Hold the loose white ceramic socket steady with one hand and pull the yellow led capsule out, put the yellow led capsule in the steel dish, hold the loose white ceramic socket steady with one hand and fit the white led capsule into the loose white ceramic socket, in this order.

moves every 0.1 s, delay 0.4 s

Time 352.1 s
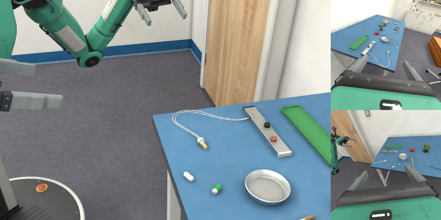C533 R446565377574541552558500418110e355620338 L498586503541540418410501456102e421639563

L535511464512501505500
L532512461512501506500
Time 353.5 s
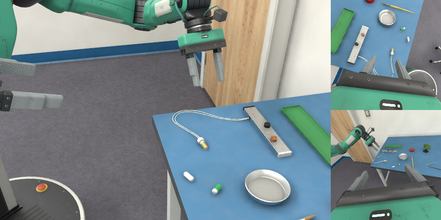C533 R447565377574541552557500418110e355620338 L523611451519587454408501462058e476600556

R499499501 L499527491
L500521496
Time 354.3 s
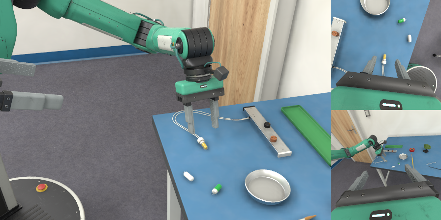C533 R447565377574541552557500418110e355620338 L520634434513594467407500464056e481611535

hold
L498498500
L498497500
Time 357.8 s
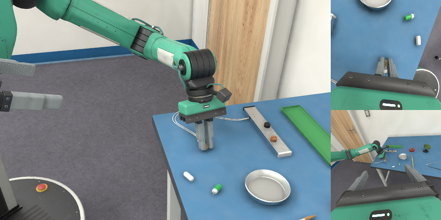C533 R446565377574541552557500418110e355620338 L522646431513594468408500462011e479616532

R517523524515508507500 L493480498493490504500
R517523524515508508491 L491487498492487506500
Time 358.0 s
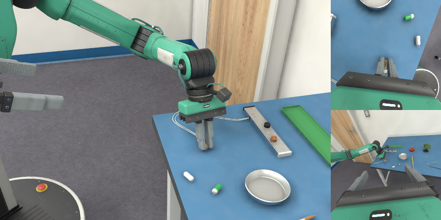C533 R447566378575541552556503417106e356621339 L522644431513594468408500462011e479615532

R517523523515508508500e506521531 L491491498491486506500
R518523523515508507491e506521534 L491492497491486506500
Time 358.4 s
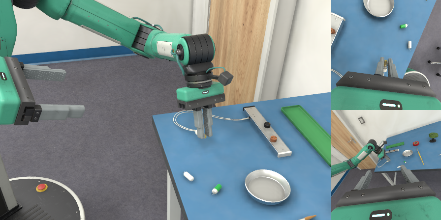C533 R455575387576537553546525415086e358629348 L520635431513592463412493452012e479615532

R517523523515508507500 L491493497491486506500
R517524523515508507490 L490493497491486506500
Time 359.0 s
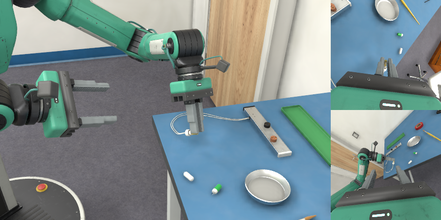C533 R468591402580532551524560424059e361642370 L515631429515585449434470431011e474621536

R517523523515508507500e500507535 L491494498492486506500
R517523523515508507500e498503519 L492493498491486506500
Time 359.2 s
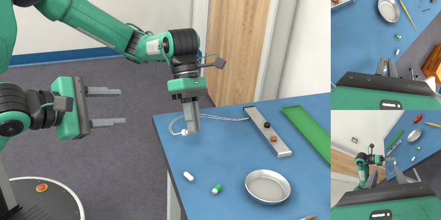C533 R471595406581530550519568429049e361645377 L514630429516583446441464427011e471623537

R518524522513508506500e499501505 L493495498493489505500
R520526520511507505500e502499497 L495496499496492503500
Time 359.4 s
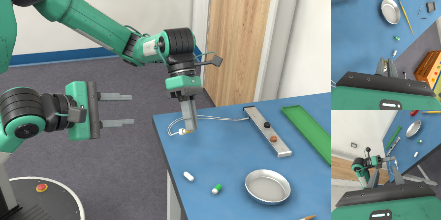C533 R477602412583529548508578438040e362648386 L512628428518579442454454424011e469626537

R519525516507504503500e504497493 L497497499498496501500
R517523512 L498498499499499500500
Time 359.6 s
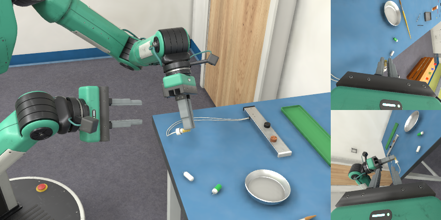C533 R480606416584528547502584446031e362649394 L510627428520577440462449423011e466629537

R512518507 L499499500
R508512505 L499499500500500500500
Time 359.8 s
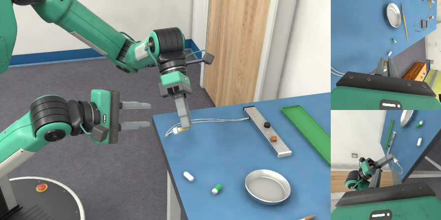C533 R486613422585527545493590458031e362650396 L509626427524574436474442423011e463631537

R503505503500500500500
hold
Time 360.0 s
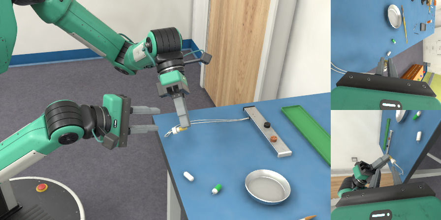C533 R490618426586527543489593464031e363649395 L508626427525573436478440423011e462632536

hold
R499499499
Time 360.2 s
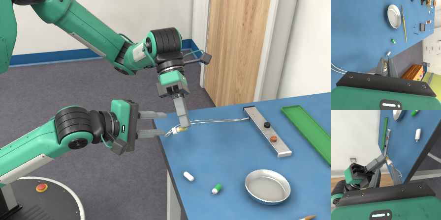C533 R494623428586527543489593464031e363649395 L508626427525572436478440423011e462632536

hold
R498500498499498497500
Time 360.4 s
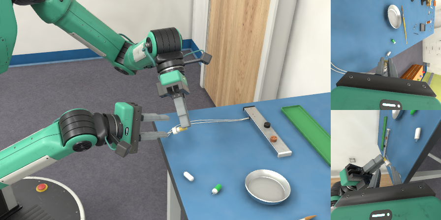C533 R495625429586527543489593464031e364649396 L508626427525572436478440423011e462632536

R497500497498496494500
R497501496497494491500
R498502495496492488500
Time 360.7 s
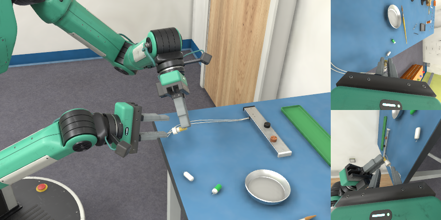C533 R495625429586527543489593464031e364649396 L508626427525572436478440423011e462632536

R499503496496492488500
R500503497496492488500
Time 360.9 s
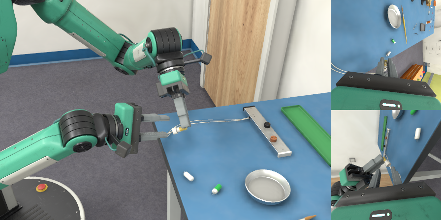C533 R495625428586526544491593463031e363649395 L508626427525572436478440423011e462632536

R501503499497492488500
R502502499497493488500
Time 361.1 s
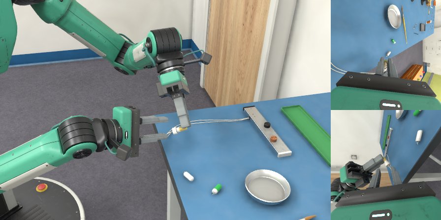C533 R495625428586523546496592462031e362649391 L508626427525572436478440423011e462632536

R501502500497494490500
R500501500498495493500
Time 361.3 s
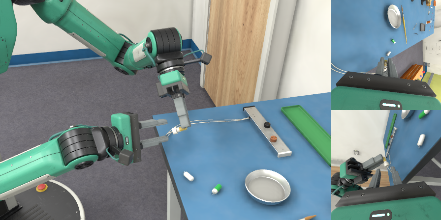C533 R495626426584516552509590458031e361648385 L508626427525573436478440423011e462632536

Re503498498
hold
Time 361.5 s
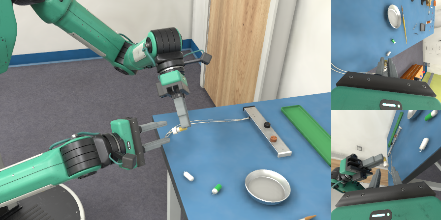C533 R495627426582510557520588456031e362646380 L508626427525572436478440423011e462632536

hold
hold
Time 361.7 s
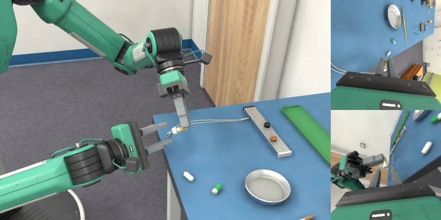C533 R496628426580505560529585455031e362645379 L508626427525572436478440423011e462632536

hold
hold
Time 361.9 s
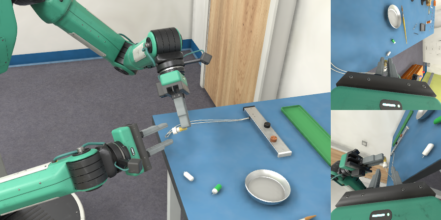C533 R496628426579503562532584455031e363645379 L508626427525572436478440423011e462632536

R498498500
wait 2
R498499500
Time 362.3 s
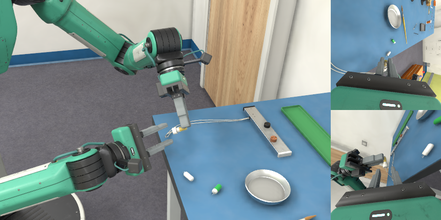C533 R496628426579503562532584455031e363645378 L508626427525572436478440423011e462632536

hold
R499499501500500500497
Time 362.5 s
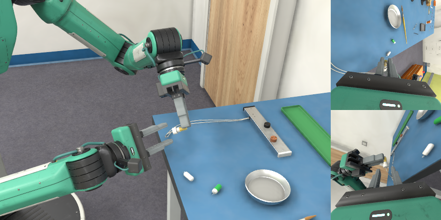C533 R496628426579503562532584455031e363645378 L508626427525572436478440423011e462632536

R503499503
R507499506500500500496
R508500508501500501500
R507500508
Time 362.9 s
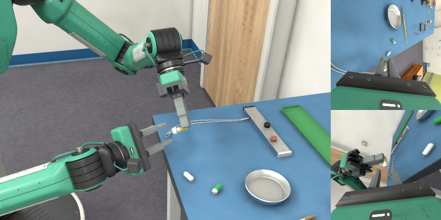C533 R496628426579503562532584455031e362645378 L508626427525572436478440423011e462632536

R504499504
R501498500500500500500
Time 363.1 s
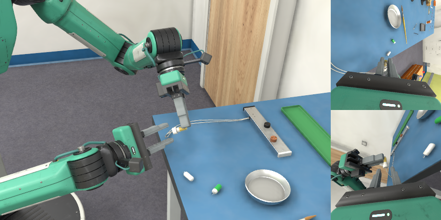C533 R497628427579503562531584455026e363645379 L508626427525573436478440423011e462632536

R499498499
R498498500500500500493
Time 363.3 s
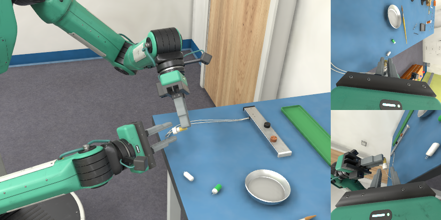C533 R499629429579504562531584456026e365644380 L508626427525573436478440423011e462632536

hold
R499499500500500500493
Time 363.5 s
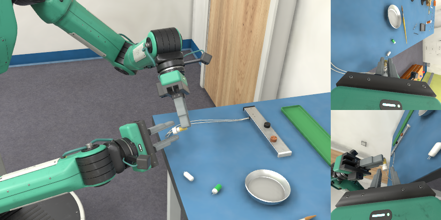C533 R500629429579504562531584456026e366644381 L508626427525573436478440423011e462632536

R499499500500500500493
hold
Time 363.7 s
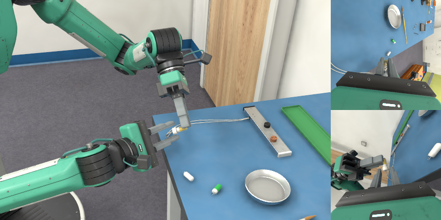C533 R500628429578504562531585456026e367644381 L508626427525573436478440423011e462632536

hold
R499499500500500500494
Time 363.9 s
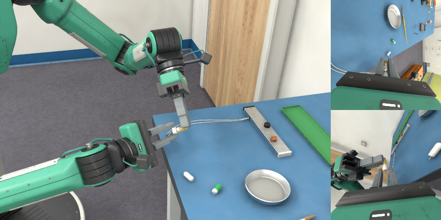C533 R500628429578504562531585456017e366644381 L508626427525572436478440423011e462632536

hold
hold
hold
L498499500500500500509
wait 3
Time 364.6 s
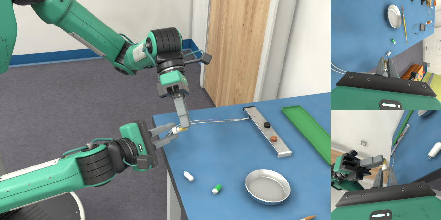C533 R500628429578504562530585456016e367643381 L508626427525572436478440423011e462632536

hold
R498497500501503503500
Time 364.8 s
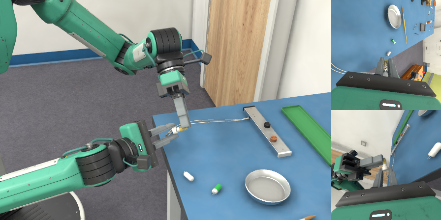C533 R500629429578504562530585456016e367643381 L508626427525572436478440423020e462632536

R498496501502506508500
R498496503503508511500 L499498500
R498495504504509513500
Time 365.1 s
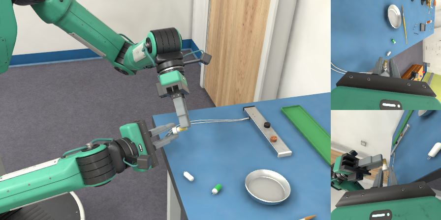C533 R500629429578504562530585456016e367643381 L508626427525573436478440423020e462633536

R499494503505510514500
R500494502504510514500
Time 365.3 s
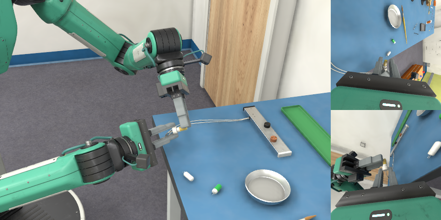C533 R500628429579505561528586456016e366643380 L508626427525573436478440423020e462633536

R499496502503509511500
R499497501503507508500
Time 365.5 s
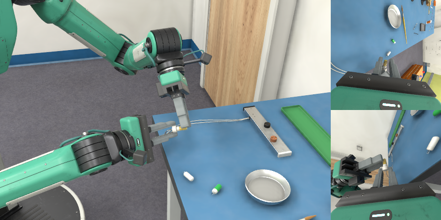C533 R500628430583512555515589458016e366643380 L508626427525573436478440423020e462632536

R499498500
R499498500500501501500
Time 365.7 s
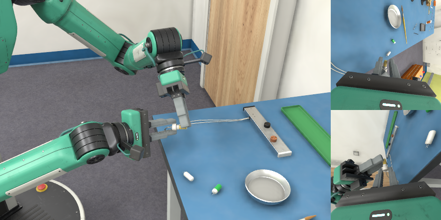C533 R500626431585519549503592461016e367645385 L508626427525573436478440423020e462632536

hold
L498499500500500500495
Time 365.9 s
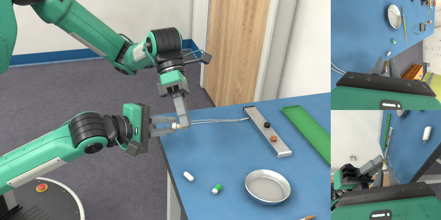C533 R500626432586524545493593463016e367646391 L508626427525573436478440423020e462632536

hold
hold
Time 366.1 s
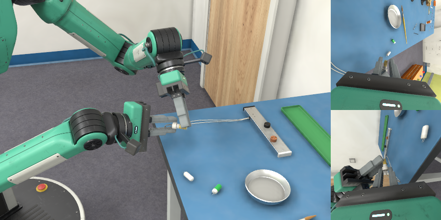C533 R500626431586526543491593464016e367646393 L508626427525573436478440423020e462632536

L499499500500500500495
hold
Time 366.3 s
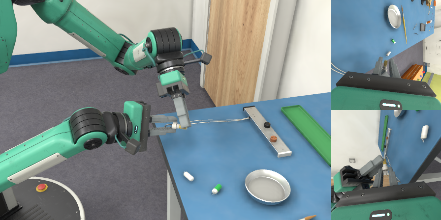C533 R500625431587526543490593464016e368646394 L508626427525573436478440423020e462632536

L499499500500500500497
hold
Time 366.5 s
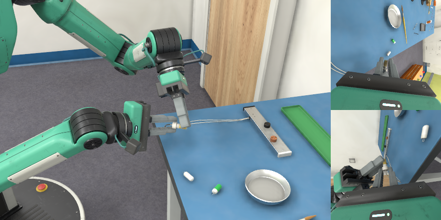C533 R500625431586526543490593464016e368646394 L508626427525573436478440423015e462632536

L499498500500500500497
hold
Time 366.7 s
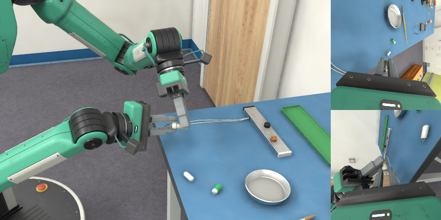C533 R500625431586526543490593464016e368646394 L508626427525573436478440423011e462632536

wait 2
L500499500
L502499499
L504499499
L505499498
L506498498
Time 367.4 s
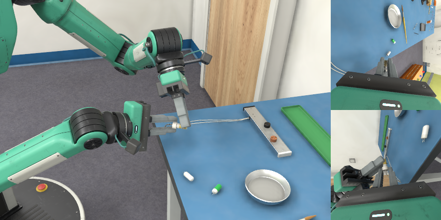C533 R500625432587526543491593464016e368646394 L508626427525573436478440423011e462632536

L508498498
L508499497
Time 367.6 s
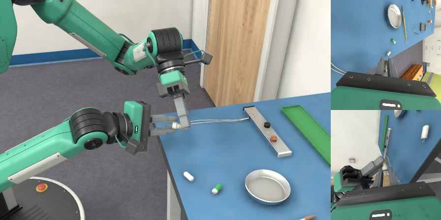C533 R500625431587526543490593464016e368646394 L508626427524573436478440423011e462632536

L508499497
L505499498
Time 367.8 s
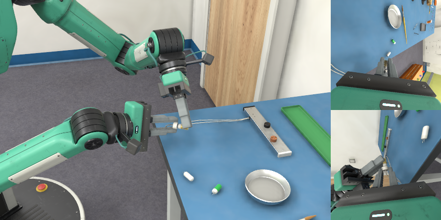C533 R500626431587526543490593464016e368646394 L509626427524573436478440423011e463632535

hold
hold
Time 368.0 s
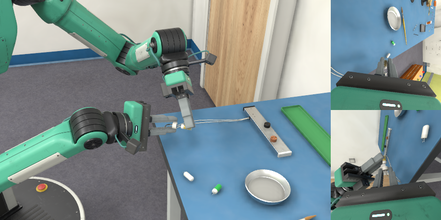C533 R500625431587526543490593464016e368646394 L511626426524573436478440423011e463632535

hold
hold
